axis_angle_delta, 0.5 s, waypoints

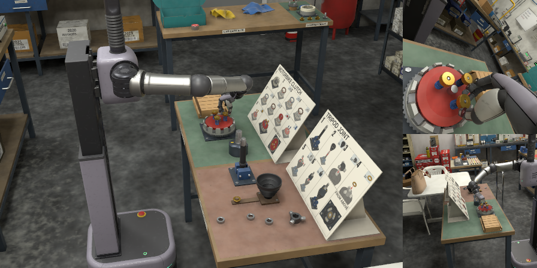R 501 19 94, -1 0 -100, -60 80 1, 19, tips 6 22 104, 20 54 105, 5 54 105, -8 36 47. Base. Camera 97 -1825 1123, 13 85 -52, 99 -17 -2

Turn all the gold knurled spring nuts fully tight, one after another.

position: 0.1 -0.1 0.0; rotation: -0.01 -0.19 -0.98 0.3; gripper: 3.9; thumb: 0.5 -0.9 0.0; index: 0.0 1.1 0.0; middle: 0.0 1.1 0.0; ring: 0.0 -0.2 0.5
base: 0.0 0.0 0.0
